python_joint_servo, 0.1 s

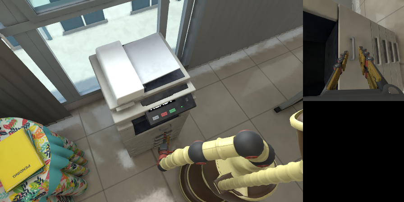R joints -65 38 85 41 -73 64 55, 424 283 173, 73 -48 -49, -56 0 -83, 34. Torso joints 220. Camera 80 583 1635, 41 -20 -89, -42 -91 1
arm.servo_j([-1.136, 0.666, 1.491, 0.709, -1.282, 1.114, 0.952])
arm.gripper.move(0.034)
torso.move(0.220)

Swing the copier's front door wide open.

arm.servo_j([-1.107, 0.759, 1.497, 0.640, -1.384, 1.150, 1.045])
